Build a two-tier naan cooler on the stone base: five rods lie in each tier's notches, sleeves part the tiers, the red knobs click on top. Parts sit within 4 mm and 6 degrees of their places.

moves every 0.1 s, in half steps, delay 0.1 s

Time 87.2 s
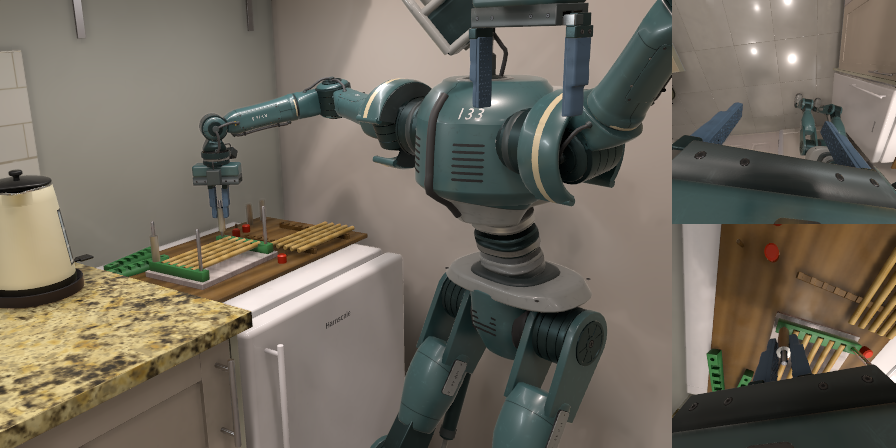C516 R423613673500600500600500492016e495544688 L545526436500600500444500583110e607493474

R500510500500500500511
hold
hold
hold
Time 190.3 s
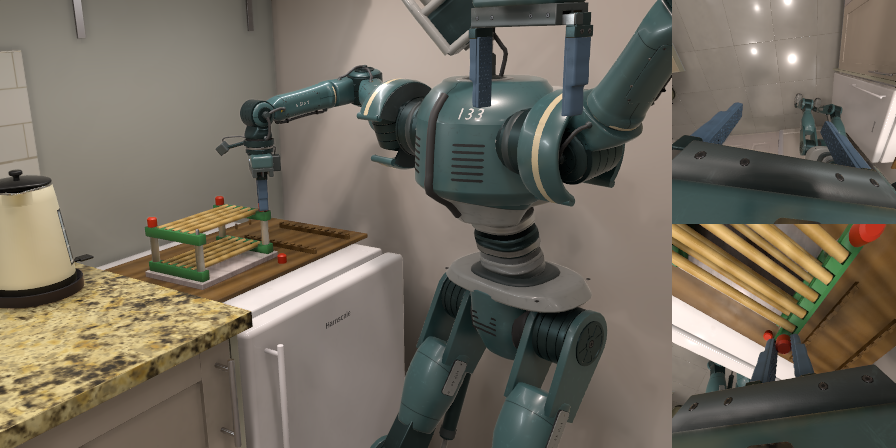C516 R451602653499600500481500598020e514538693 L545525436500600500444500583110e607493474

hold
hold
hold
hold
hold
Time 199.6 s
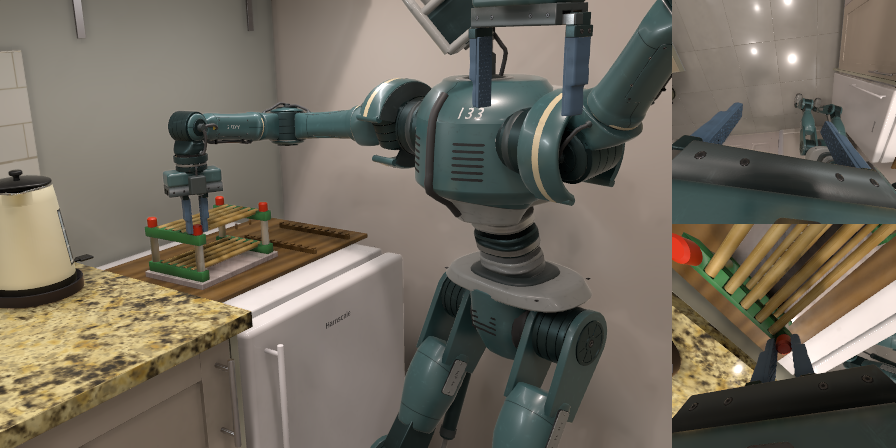C516 R421603609499600499590501544020e467557667 L545525436500600500444500583110e607493473

hold
R500500500500500500510
hold
hold
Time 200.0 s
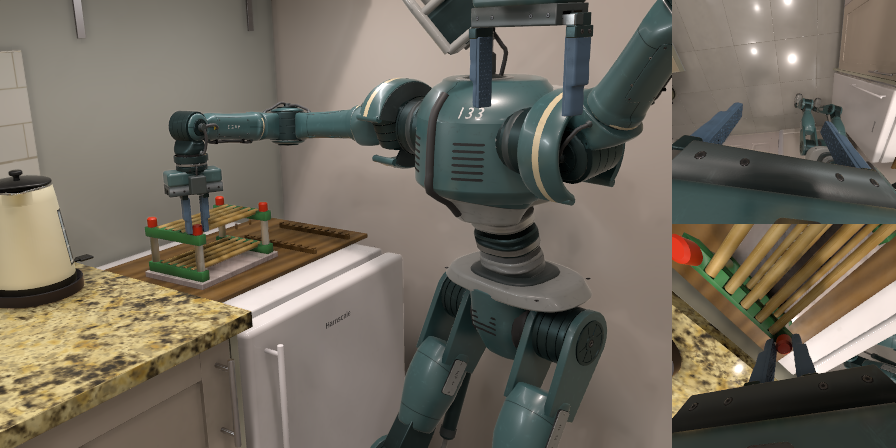C516 R421602609499600499590501543030e467557667 L545526436500600500444500583110e607493473

hold
hold
hold
R500486500501500497500
R501466502
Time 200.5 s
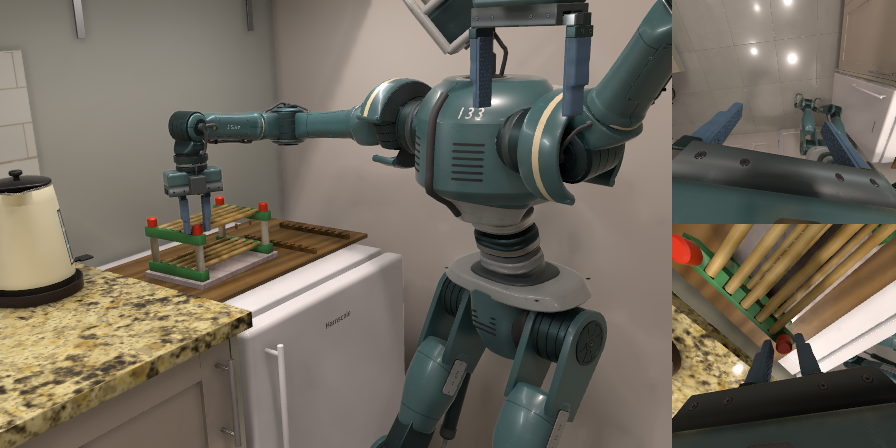C516 R421600609500600500590500543030e467557667 L545526436500600500444500583110e607493473

R500442506
R502424514
R503418528
R505420542
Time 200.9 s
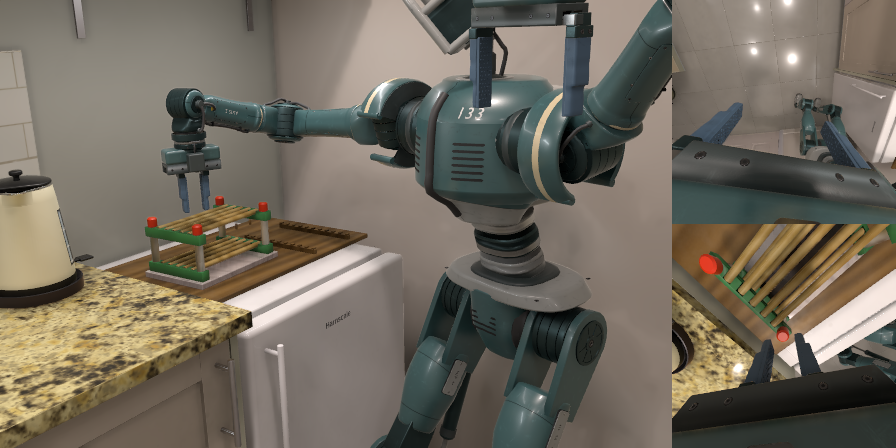C516 R422585613500600500590500544030e467554667 L545526436500600500444500583110e607493473

R506434551
R505454549
R505482534
R502504520
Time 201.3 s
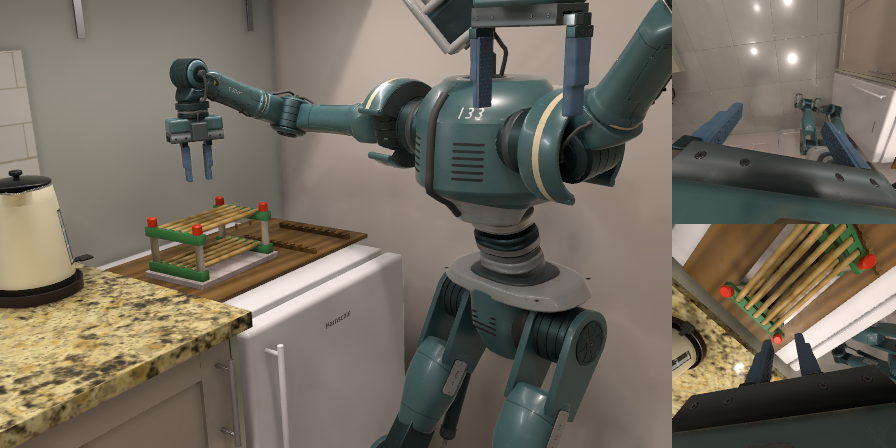C516 R423577621500600500590500543030e470552671 L545526436500600500444500583110e607493473

R501510508
hold
hold
hold
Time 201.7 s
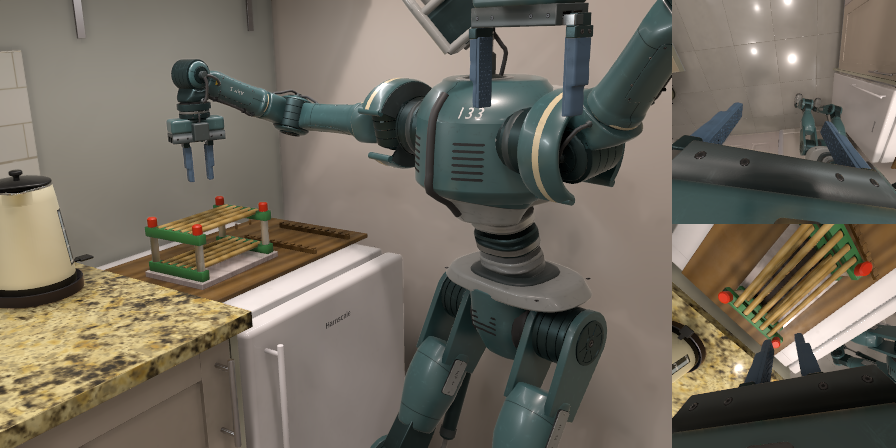C516 R423578622500600500590500543030e471551672 L545526436500600500444500583110e607493473

hold
hold
hold
hold
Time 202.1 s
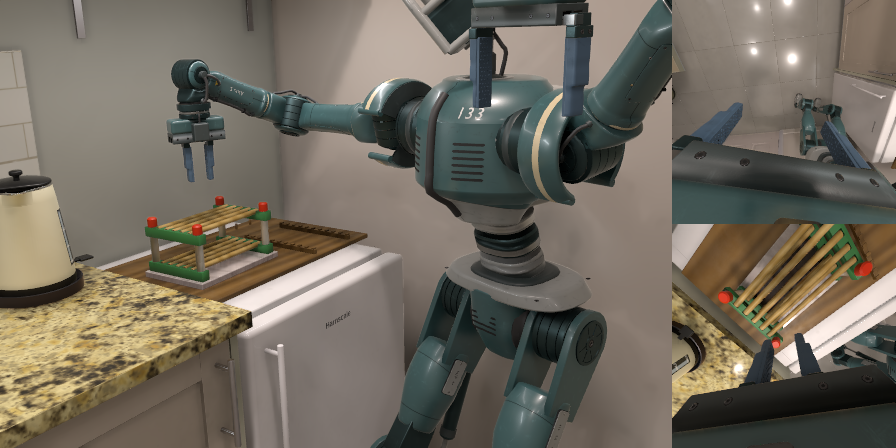C516 R423578622500600500590500543030e471552672 L545526436500600500444500583110e607493473

hold
hold
hold
hold
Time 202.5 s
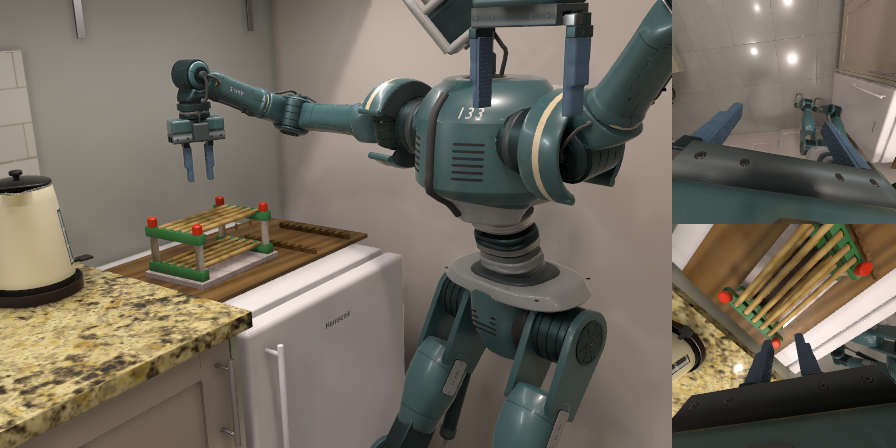C516 R423578622500600500590500543030e471552672 L545526436500600500444500583110e607493473

done
